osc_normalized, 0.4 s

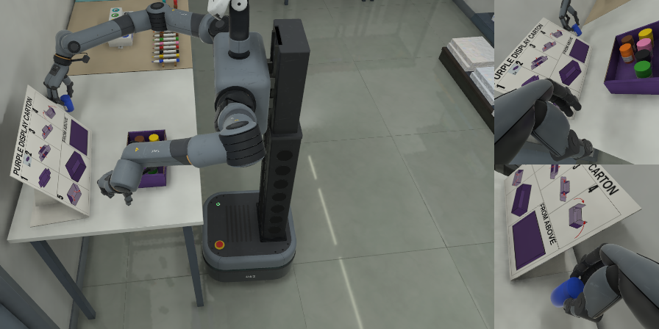R 720 -178 931, 0 0 -100, 61 79 0, 28, tips 16 22 123, 25 68 125, 6 65 124, -13 42 57. L 437 322 951, 1 -1 -100, -73 69 -1, 52, tips 16 -12 124, 27 -81 125, 6 -81 124, -13 -40 66. Base. Camera 119 1104 1989, -6 -65 -76, -100 7 2

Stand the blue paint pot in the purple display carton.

[-0.413, 0.201, 0.184, 0.003, -0.001, -0.024, 0.73, 0.006, 0.019, -0.006, 0.000, -0.013, -0.001, 0.000, -0.007, -0.005, 0.000, 0.000, 0.000, 0.000, 0.000, 0.000, 0.000, 0.000, 0.000, -0.08, 0.000, 0.000, 0.000, 0.000, 0.000, 0.000, 0.000, 0.000, 0.000, 0.000, 0.000, 0.000, 0.000, 0.000, 0.000]
